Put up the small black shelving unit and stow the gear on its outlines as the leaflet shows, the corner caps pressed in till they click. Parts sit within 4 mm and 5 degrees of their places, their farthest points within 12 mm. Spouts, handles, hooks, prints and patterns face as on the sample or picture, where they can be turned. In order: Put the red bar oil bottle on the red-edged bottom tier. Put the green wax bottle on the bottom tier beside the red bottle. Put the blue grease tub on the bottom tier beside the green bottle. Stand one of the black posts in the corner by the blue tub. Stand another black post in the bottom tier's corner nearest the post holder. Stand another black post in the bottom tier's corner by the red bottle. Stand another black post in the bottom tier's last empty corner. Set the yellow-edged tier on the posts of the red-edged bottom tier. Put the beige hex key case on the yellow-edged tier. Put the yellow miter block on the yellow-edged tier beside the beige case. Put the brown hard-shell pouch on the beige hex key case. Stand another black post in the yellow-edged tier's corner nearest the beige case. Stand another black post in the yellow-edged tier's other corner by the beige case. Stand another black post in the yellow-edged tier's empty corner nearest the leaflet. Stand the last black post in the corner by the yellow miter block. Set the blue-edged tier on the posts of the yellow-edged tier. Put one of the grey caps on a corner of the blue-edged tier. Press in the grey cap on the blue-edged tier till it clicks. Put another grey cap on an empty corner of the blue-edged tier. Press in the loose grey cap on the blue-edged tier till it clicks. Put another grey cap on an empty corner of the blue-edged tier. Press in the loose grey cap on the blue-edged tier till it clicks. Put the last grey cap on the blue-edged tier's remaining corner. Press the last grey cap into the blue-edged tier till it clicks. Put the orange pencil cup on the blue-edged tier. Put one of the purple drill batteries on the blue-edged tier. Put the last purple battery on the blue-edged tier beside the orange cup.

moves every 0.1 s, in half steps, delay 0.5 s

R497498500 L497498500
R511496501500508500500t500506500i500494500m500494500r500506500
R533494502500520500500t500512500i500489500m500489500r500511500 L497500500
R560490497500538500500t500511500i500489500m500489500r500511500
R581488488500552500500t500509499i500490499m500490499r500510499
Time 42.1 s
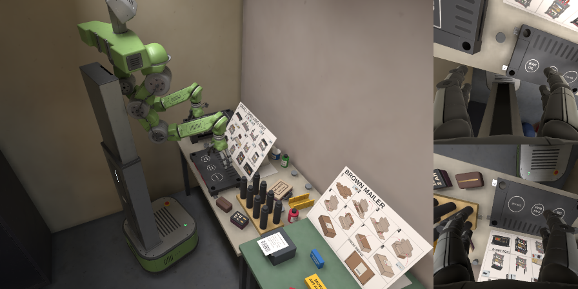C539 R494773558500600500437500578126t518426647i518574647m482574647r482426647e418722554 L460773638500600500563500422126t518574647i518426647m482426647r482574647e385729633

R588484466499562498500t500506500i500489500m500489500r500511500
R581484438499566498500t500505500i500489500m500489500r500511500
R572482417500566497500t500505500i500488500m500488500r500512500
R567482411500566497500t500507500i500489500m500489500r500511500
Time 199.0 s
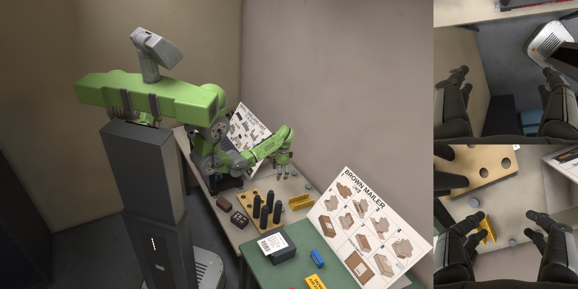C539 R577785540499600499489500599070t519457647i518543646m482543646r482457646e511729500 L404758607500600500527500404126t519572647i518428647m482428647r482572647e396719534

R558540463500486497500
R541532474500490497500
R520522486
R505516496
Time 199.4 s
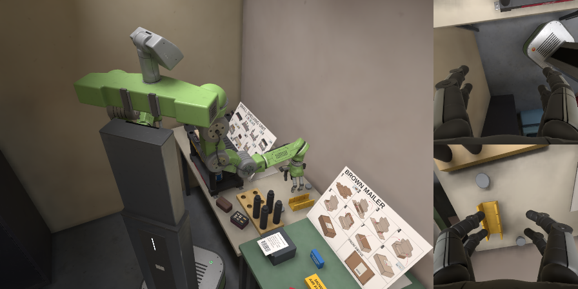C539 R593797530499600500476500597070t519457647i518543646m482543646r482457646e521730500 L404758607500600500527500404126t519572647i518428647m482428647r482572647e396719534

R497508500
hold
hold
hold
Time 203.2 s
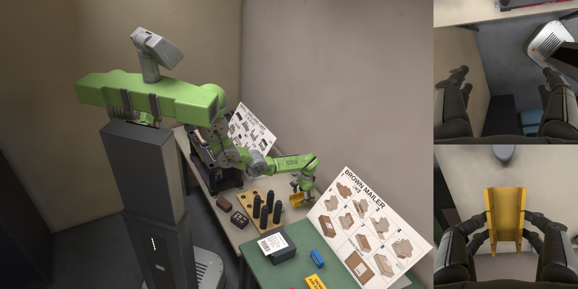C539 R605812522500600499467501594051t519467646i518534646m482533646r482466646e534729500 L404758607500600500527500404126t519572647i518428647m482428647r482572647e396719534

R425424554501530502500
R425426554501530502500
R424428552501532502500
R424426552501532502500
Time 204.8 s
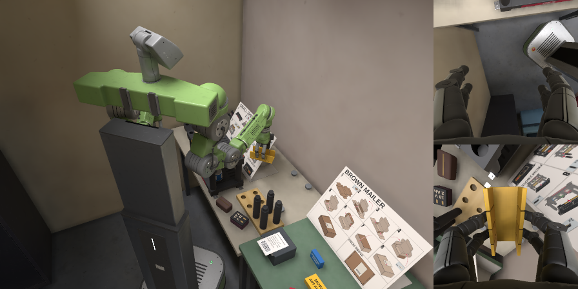C539 R550762560501600500543500590051t519467646i518534646m482533646r482466646e502719502 L404758607500600500527500404126t519572647i518428647m482428647r482572647e396718534

R387482526500536503500e476494502
R383492516501538502500e476500496
R383502509501538502500e475504492
R383512500500538503500e478508489
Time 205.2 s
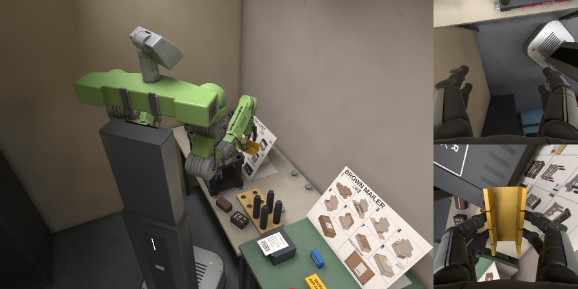C539 R529754568501600500562499578051t519467646i518534646m482533646r482466646e496714502 L404758607500600500527500404126t519572647i518428647m482428647r482572647e396718534

R392520495500538503500e481508490
R425534494500526503500e487518490 Le501498502
R463542497501514502500e495522491 Le500496500
R489536499
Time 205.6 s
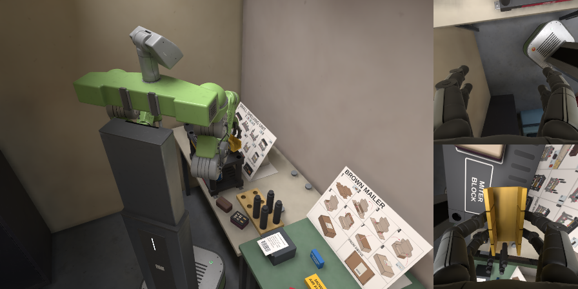C539 R506751574501600500580499560051t519467646i518534646m482533646r482466646e492713502 L404758607500600500527500404126t519572647i518428647m482428647r482572647e396718534

R497522497
R499510498
R500506497
hold
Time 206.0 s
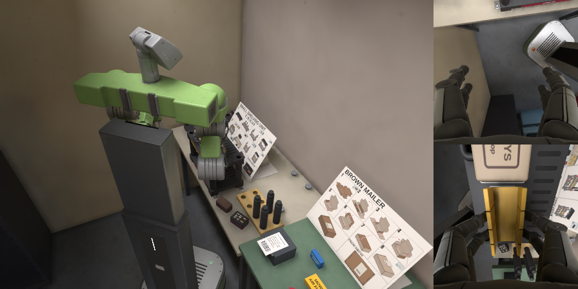C539 R487757574500600500591500541051t519467646i518534646m482533646r482466646e488715500 L404758607500600500527500404126t519572647i518428647m482428647r482572647e396718534

hold
hold
hold
hold
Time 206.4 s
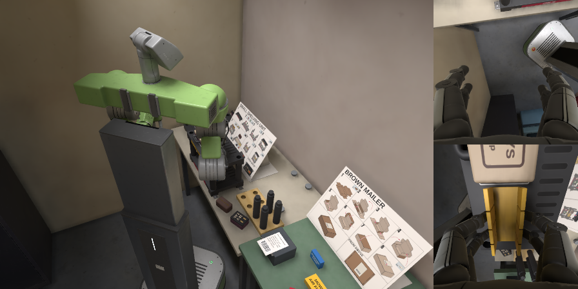C539 R487761574500600500592500540051t519467646i518534646m482533646r482466646e487718499 L404758607500600500527500404126t519572647i518428647m482428647r482572647e396718534

hold
R500498497
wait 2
R502506493
R502512490500498500500
R502514490
R502514493t500510498i500485497m500484497r500515497
Rt500503499i500495499m500495499r500505499
Rt500499500i500501500m500501500r500499500
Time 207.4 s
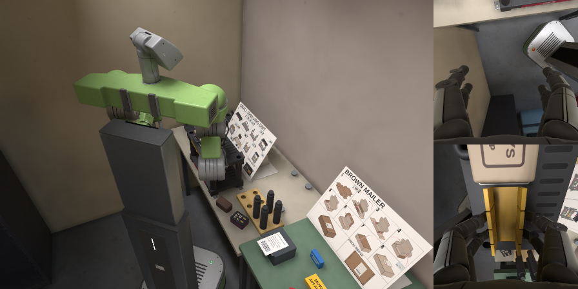C539 R487761573500600500592500540051t519467646i518534646m482533646r482466646e487718499 L404758607500600500527500404126t519572647i518428647m482428647r482572647e396718534

Rt500499500i500501500m500501500r500499500
Rt500499500i500502500m500502500r500499500
Rt500498500i500502500m500502500r500498500
Rt500494500i500506500m500506500r500494500
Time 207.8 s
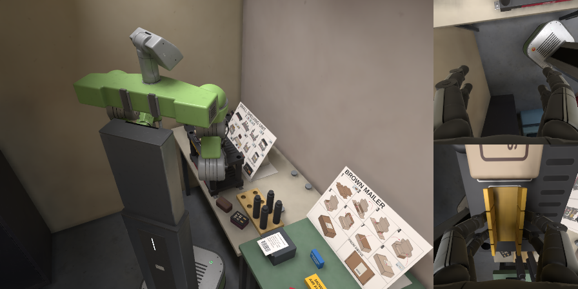C539 R487764572500600500591500541051t519467646i518534646m482533646r482466646e487720497 L404758607500600500527500404126t519572647i518428647m482428647r482572647e396718534

hold
hold
hold
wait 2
R502476499 L515496496500510500500t500494500i500505500m500505500r500495500
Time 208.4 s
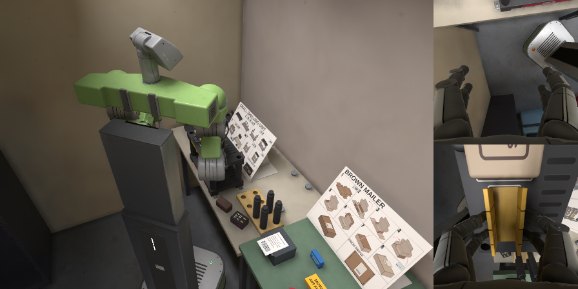C539 R487765572500600500591500541059t519462646i518538646m482537646r482462646e487720497 L404758607500600500527500404126t519572647i518428647m482428647r482572647e396718534

R506452498500502500500 L532494494500522500500t500489500i500511500m500511500r500490500
R530432499498510501500e505466512 L552490494500538500500t500489500i500511500m500511500r500490500
R560432497498518501500e510470515 L565488491500550500500t500494502i500511503m500511503r500489503e507492502
R591456500500526500500e516484516 L575486490502556499500t500504500i500500499m500500499r500501500e514492504
R610490498500532500500 L575488487500558500500t500502499i500500499m500500499r500500499
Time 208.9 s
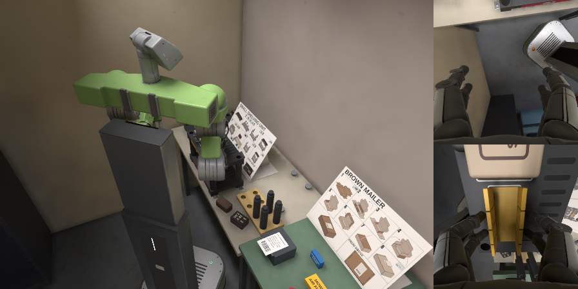C539 R487764572500600500591500541066t519459646i518541646m482541646r482459646e487720497 L404758607500600500526500404126t519572647i518428647m482428647r482571647e396718534

R618508496500534500500 L571486483500560500500t500500498
R618512496500534500500 L565486478499560498500t500496499i500501500m500501500r500501499e513494500
R617512497500534497500 L555486470499558498500t500484501i500522501m500522501r500481501e509500495
R617512497500534497500 L546486465502558499500t500499500i500500499m500500499r500500499e507498489
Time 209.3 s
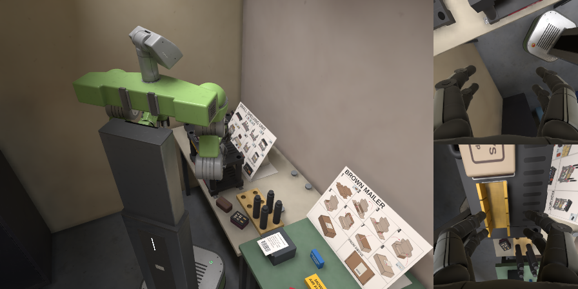C539 R495751572499600500594501533066t519459646i518541646m482541646r482459646e489714499 L415756606500600500498500400103t519561648i518441648m482441648r482559649e398716534

R617510497500534497500e543494530 L537486457500558500500t500503500i500495499m500495499r500503499e499496480
R611510496499532498500 L526486453499554498500e495498475
R590512499500526497500e527494520 L514490454499544498500e494502477
R561516499500520497500e527502517 L506494464500530500500
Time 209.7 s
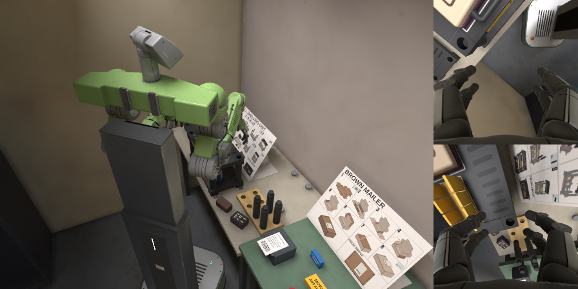C539 R516753572498600500599502513066t519459646i518541646m482541646r482459646e494714502 L428754603499600500461500408105t519561646i518440647m482440647r482560647e401714535

R531508500e515504509 L501496479500516500500
R510502500
R499500498502500499500
hold
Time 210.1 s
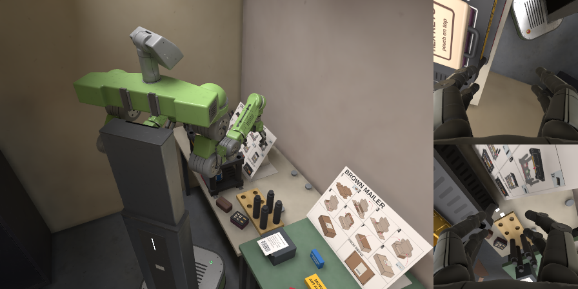C539 R543755571498600499599502486066t519459646i518541646m482541646r482459646e502713508 L436751594500600500425500434102t519560647i518441647m482441647r482559647e401714531

B499500499
B494501491
B485503476
B474506458
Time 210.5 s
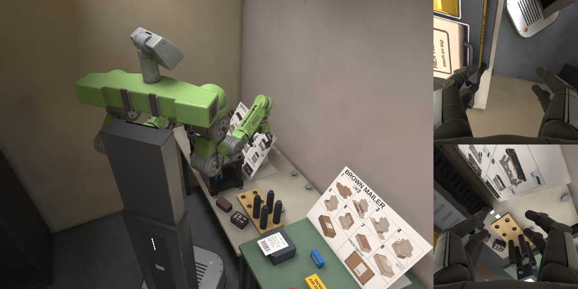C539 R549757571499600499598501480066t519459646i518541646m482541646r482459646e506714511 L437751590500600501419500442103t519560647i518441647m482441647r482559647e400714527

B464509444
R494492489 B458510434
B454511429
L496498498 B455511428
